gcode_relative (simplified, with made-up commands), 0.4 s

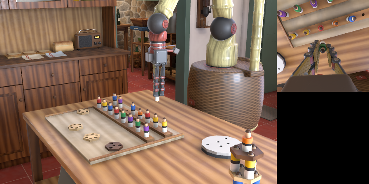R 490 242 158, 0 -1 -100, 0 -100 1, 18. Base. Camera 981 1479 537, -30 -91 -28, -95 32 -2

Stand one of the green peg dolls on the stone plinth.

G91 G1 X-42.1 Y82.3 Z-9.8 A0.0 B0.0 C0.0 S0.3
